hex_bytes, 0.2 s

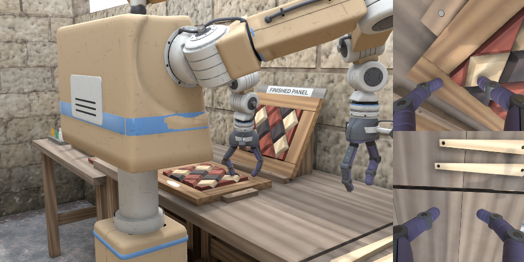R 363 276 889, -1 100 0, -82 -1 -58, 54, tips 0 -36 146, 0 35 147. L 148 359 1274, 2 98 17, -99 0 14, 50, tips 0 35 145, 0 -31 147. Base. Camera 487, 0 17 98, 100 1 0

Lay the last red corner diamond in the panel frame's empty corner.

8008008008008008009258008008008008008007F87FA7E78008008009768007F280A800800800800800800
